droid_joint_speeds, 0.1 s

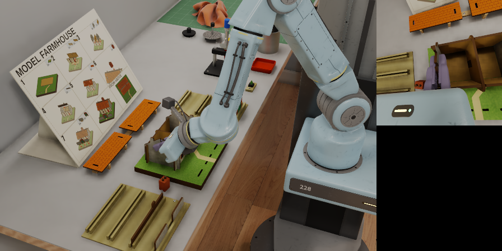R joints 59 29 22 129 -129 61 -48, 347 -412 77, 0 -82 -57, -100 1 0, 3. Torso joints 416. Base. Camera 1222 25 838, -75 -31 -58, -38 93 0

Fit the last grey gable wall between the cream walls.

[0.00, -0.02, 0.00, -0.01, 0.03, -0.02, -0.02, 1.00, 0.001, 0.000, 0.000, 0.00]
